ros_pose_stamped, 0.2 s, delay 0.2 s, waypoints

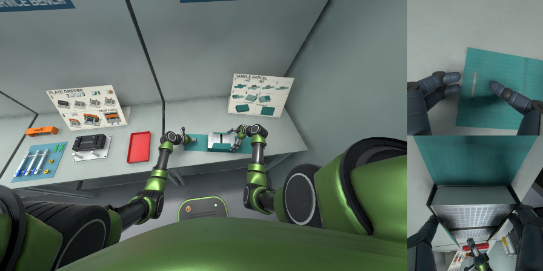R 513 -248 50, -3 50 -87, -100 2 4, 126, tips 0 -73 145, 12 74 146, -12 68 148. L 574 52 8, 41 -11 -90, -12 -99 7, 44, tips 0 31 129, 12 -31 130, -12 -30 130. Base. Camera 100 -9 892, 49 -6 -87, -12 -99 0
right_pose: {position: {x: 0.5133, y: -0.2485, z: 0.0500}, orientation: {x: -0.673, y: 0.693, z: 0.196, w: 0.168}}
right_gripper: {position: 0.1261}
right_thumb: {thumb_x: 0.0000, thumb_y: -0.0727, thumb_z: 0.1449}
right_index: {index_x: 0.0115, index_y: 0.0737, index_z: 0.1457}
right_middle: {middle_x: -0.0115, middle_y: 0.0684, middle_z: 0.1477}
left_pose: {position: {x: 0.5740, y: 0.0517, z: 0.0084}, orientation: {x: 0.974, y: -0.052, z: 0.215, w: 0.047}}
left_gripper: {position: 0.0445}
left_thumb: {thumb_x: 0.0000, thumb_y: 0.0311, thumb_z: 0.1295}
left_index: {index_x: 0.0115, index_y: -0.0305, index_z: 0.1304}
left_middle: {middle_x: -0.0115, middle_y: -0.0303, middle_z: 0.1304}
base: {forward: 0.0000, left: 0.0000, turn_left: 0.000}

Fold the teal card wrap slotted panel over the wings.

right_pose: {position: {x: 0.5136, y: -0.2486, z: 0.0495}, orientation: {x: -0.673, y: 0.693, z: 0.193, w: 0.171}}
right_gripper: {position: 0.1110}
right_thumb: {thumb_x: 0.0000, thumb_y: -0.0606, thumb_z: 0.1484}
right_index: {index_x: 0.0115, index_y: 0.0575, index_z: 0.1504}
right_middle: {middle_x: -0.0115, middle_y: 0.0584, middle_z: 0.1503}
left_pose: {position: {x: 0.5723, y: 0.0444, z: 0.0143}, orientation: {x: 0.975, y: -0.053, z: 0.212, w: 0.042}}
left_gripper: {position: 0.0446}
left_thumb: {thumb_x: 0.0000, thumb_y: 0.0312, thumb_z: 0.1294}
left_index: {index_x: 0.0115, index_y: -0.0302, index_z: 0.1303}
left_middle: {middle_x: -0.0115, middle_y: -0.0306, middle_z: 0.1306}
base: {forward: -0.0003, left: 0.0001, turn_left: 0.001}
